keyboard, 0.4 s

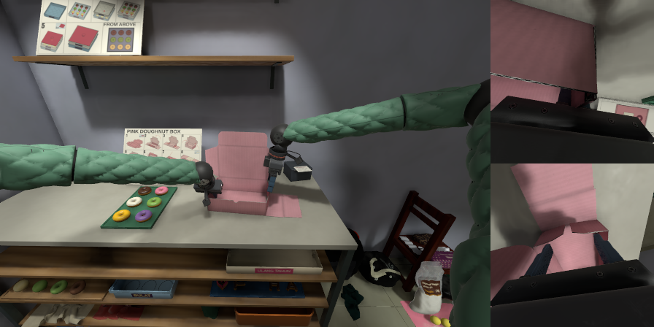R 105 395 656, -15 99 2, -14 0 -99, 79. L -146 485 703, 7 83 55, -99 0 13, 6. Base. Camera 509, 0 42 91, 100 0 0

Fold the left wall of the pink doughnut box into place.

L> f9
